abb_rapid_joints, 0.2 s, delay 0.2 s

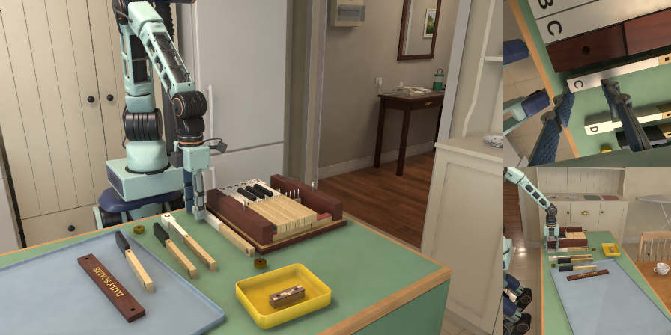R joints 29 10 33 131 -8 42 -81, 368 11 28, -2 0 -100, 100 0 -2, 49. Torso joints 303. Base. Camera 1254 -379 472, -79 52 -32, 55 84 0
MoveAbsJ [29.3,9.7,33.3,130.6,-7.7,42.4,-80.7], vmax, fine, tool0;
g_MoveTo 48.7;
Set_torso [303.2];
Set_base [0.0,0.0,0.0];

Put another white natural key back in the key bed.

MoveAbsJ [30.0,0.1,34.7,124.1,0.1,56.5,-85.5], vmax, fine, tool0;
g_MoveTo 39.5;
Set_base [-0.1,0.2,0.0];
